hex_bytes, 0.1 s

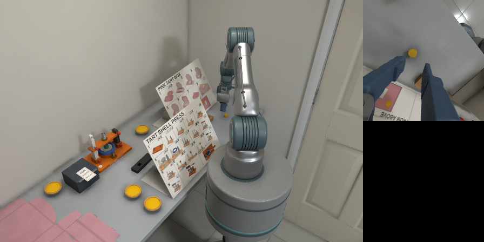R 236 1042 1499, -3 99 -10, -24 -10 -97, 42. Base. Camera 1119, 0 60 80, 100 0 0

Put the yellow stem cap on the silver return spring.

8327B5841803800810891800800800
